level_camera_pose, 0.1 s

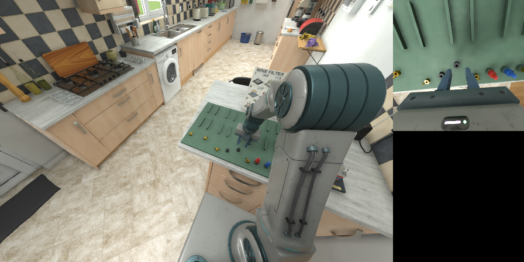R 251 588 410, 0 100 0, 89 0 -46, 33. Base. Camera 669, 0 76 65, 100 0 0
R563647352500600500589500454033 B500500500

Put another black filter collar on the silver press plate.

R560647353500600500589500454033
